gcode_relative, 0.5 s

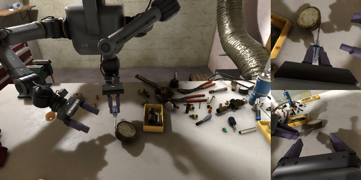R 580 55 73, 15 88 -45, 99 -17 0, 94. L 495 139 51, 51 7 -86, 13 -99 0, 22. Base. Camera 1095 251 555, -83 -2 -55, -1 100 -2

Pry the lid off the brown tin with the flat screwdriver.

T2 G91 G1 X4.0 Y24.1 Z22.9 A0.0 B0.0 C0.0 S0.0
